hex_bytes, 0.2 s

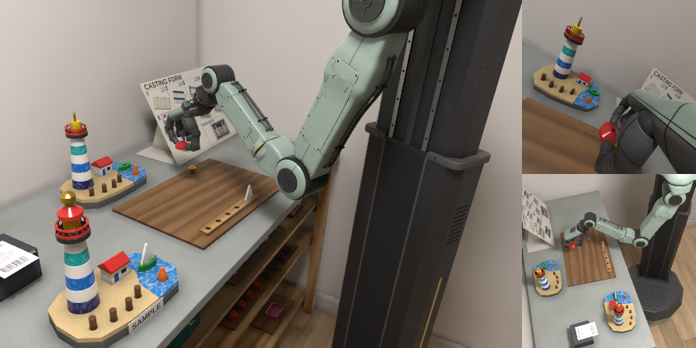R -201 490 1181, -1 100 2, -74 -2 68, 21, tips 22 29 129, 23 84 131, 8 54 76, -13 52 67. Base. Camera 634, 3 43 90, 100 -6 0

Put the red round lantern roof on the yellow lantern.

99D9536D380B8047AFF32800800800800800800800800800800800800800800800
